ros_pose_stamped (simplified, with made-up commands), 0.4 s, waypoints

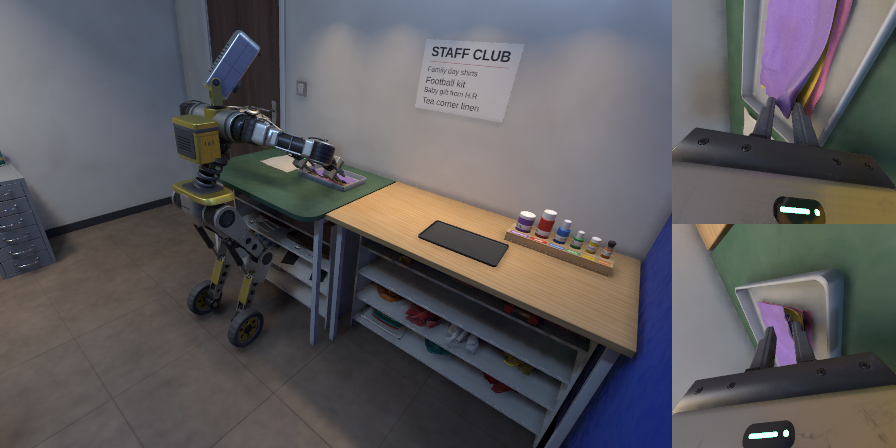R 493 -347 852, 72 -4 -69, -69 4 -72, 23. L 504 -137 851, 72 -3 -69, -69 4 -72, 24. Base. Camera -845 -1287 1451, 72 51 -47, 61 -79 6
right_pose: {position: {x: 0.4930, y: -0.3474, z: 0.8517}, orientation: {x: -0.632, y: 0.669, z: -0.285, w: 0.268}}
right_gripper: {position: 0.0235}
left_pose: {position: {x: 0.5045, y: -0.1366, z: 0.8511}, orientation: {x: -0.633, y: 0.667, z: -0.283, w: 0.273}}
left_gripper: {position: 0.0244}
base: {forward: 0.0000, left: 0.0000, turn_left: 0.000}

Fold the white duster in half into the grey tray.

right_pose: {position: {x: 0.4464, y: -0.3439, z: 0.8964}, orientation: {x: -0.632, y: 0.668, z: -0.285, w: 0.269}}
left_pose: {position: {x: 0.4585, y: -0.1344, z: 0.8963}, orientation: {x: -0.633, y: 0.667, z: -0.283, w: 0.273}}
base: {forward: 0.0001, left: -0.0001, turn_left: 0.000}
